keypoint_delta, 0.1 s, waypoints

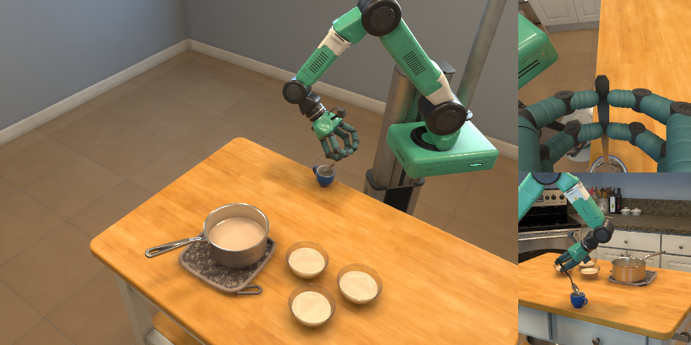R 275 823 1060, 65 65 -40, -58 7 -81, 7, tips 18 -12 130, 18 11 130, -18 9 129, -18 -10 130. Camera 985, 0 64 76, 100 0 0

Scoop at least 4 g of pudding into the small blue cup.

R545489465447552534454552546t500503498i500497499m500497497r500501500
